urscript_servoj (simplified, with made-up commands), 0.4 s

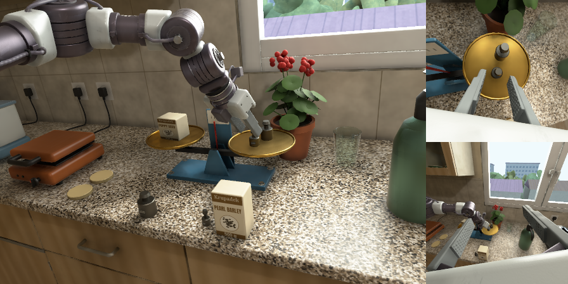R joints 95 28 -43 130 -65 -28 -66, 488 65 540, 58 81 -7, 79 -54 28, 104. L joints 106 53 -114 83 -58 -16 -40, 661 451 157, 52 21 -83, 38 -92 0, 44. Torso joints 761. Camera 340 -232 457, 28 88 -39, 93 -35 -11
right: servoj([1.6538, 0.4947, -0.7459, 2.2679, -1.1375, -0.4843, -1.1453])
right: rq_move(0)
left: servoj([1.8425, 0.9310, -1.9933, 1.4554, -1.0138, -0.2832, -0.6918])
left: rq_move(147)
set_torso([0.761])

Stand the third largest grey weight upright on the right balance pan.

right: servoj([1.6527, 0.4942, -0.7463, 2.2655, -1.1368, -0.4843, -1.1479])
left: servoj([1.9842, 0.9794, -1.9378, 1.6070, -1.2120, -0.2666, -0.5982])
left: rq_move(29)
